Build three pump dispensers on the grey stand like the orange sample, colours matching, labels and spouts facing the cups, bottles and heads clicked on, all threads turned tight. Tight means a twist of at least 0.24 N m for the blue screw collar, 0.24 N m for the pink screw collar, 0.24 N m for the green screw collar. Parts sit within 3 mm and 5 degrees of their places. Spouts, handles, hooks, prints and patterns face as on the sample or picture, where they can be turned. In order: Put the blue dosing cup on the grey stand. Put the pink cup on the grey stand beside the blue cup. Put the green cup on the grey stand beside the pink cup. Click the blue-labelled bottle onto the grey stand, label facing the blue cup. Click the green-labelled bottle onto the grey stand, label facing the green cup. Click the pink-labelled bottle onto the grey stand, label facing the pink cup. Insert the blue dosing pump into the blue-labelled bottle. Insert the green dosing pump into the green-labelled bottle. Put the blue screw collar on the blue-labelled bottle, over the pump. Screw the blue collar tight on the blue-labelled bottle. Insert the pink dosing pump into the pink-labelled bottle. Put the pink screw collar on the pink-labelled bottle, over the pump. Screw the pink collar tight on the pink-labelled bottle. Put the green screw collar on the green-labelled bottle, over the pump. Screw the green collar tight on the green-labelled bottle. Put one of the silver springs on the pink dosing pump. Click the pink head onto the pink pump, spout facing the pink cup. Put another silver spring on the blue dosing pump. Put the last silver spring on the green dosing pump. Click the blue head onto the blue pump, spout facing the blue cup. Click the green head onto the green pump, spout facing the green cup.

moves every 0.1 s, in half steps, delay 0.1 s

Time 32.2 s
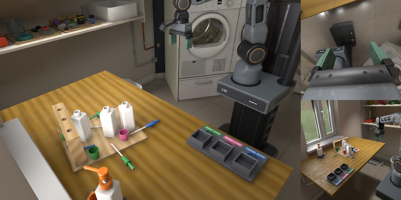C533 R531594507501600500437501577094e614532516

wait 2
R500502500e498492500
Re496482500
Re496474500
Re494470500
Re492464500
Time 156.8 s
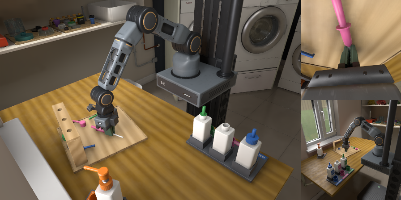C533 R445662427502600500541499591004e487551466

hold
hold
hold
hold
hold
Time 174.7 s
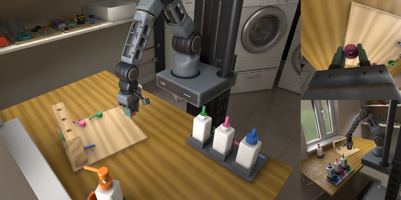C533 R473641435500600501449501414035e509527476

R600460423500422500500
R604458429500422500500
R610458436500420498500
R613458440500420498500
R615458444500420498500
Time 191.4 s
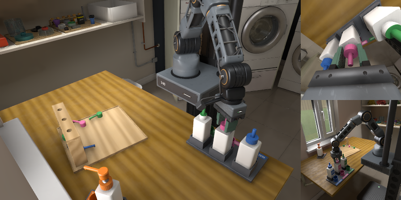C533 R558628393500600500471500596035e546530461

R500500502502532500500
R500500500500498500500
R500500500500488500500
hold
hold
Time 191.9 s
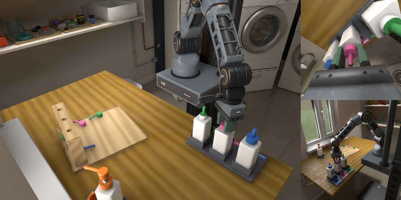C533 R558628393500600500479500598035e546530461

hold
R500500500500504500490
R500500500500512500500
R500500500500520500500
R500500500500522500500
R500500500500516500500
hold
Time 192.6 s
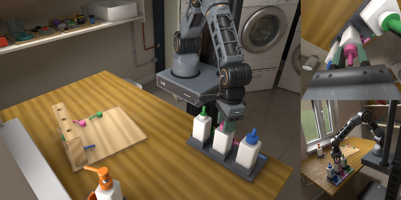C533 R558628393500600500488500599034e546530461

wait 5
R500502500
hold
hold
R500502500500512500500
R500502500500518500500
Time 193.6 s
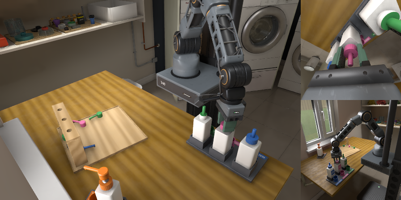C533 R558628393500600500490500600034e546530461

R500502500500516500500
hold
hold
R500504500500502500500
R498506500502498500510
R498506500502496500500
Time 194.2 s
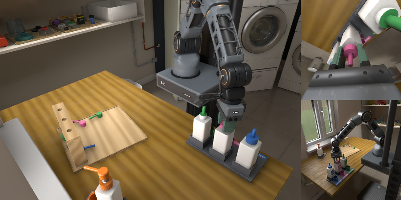C533 R558628393500600500495500600034e546530461

hold
hold
hold
hold
hold
hold
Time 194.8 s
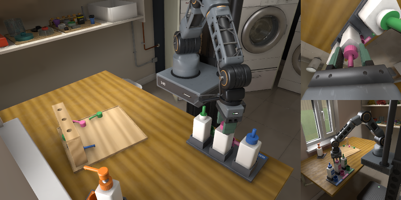C533 R558629393500600501494499600044e546530461

R500478500
R500458502
R492448504498502500500
R478456507498506500500
R453480514498518498500
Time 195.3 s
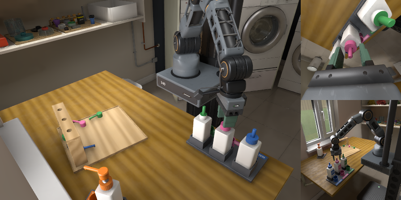C533 R557621394500600500494500600044e546528464

R433506518494532494500
R431524508485548489500
R440528495475562485500
R443530485467572484500
R435532480465576484500
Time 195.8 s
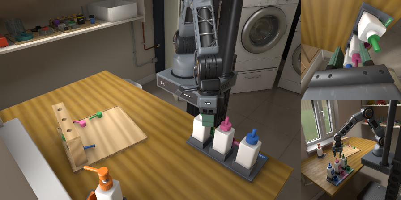C533 R542624395507599486534511593044e539524469

R423530482465576486500
R415530485467576486500
R404530491467578488500
R398530497468574490500
R410524501474560495500
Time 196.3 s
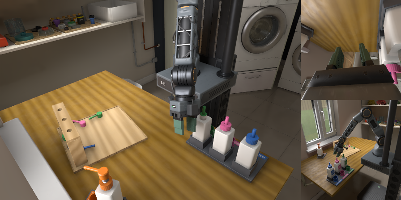C533 R520632391497589455586525544044e532524469

R426516504480546497500
R438512503482536499500
R436514505482534499500
R415520513478546499500
R391524524472560498500
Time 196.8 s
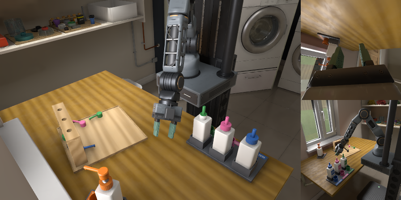C533 R501636391479580444596527502044e526527466

R376528533470566500500
R372526539470564502500
R371524547472562504500
R373522553472560508500
R377520557469560510500
